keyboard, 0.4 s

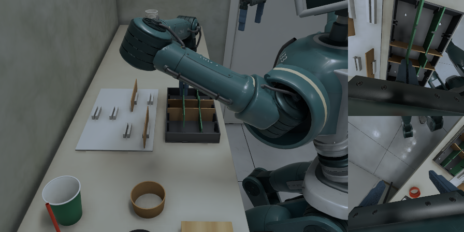R 280 322 1034, 0 100 0, -66 0 -76, 110. L 37 476 806, 0 100 -5, 100 0 -1, 2. Base. Camera 573, 1 58 81, 100 -1 0

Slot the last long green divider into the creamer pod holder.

L> f13 w2 i1 x2
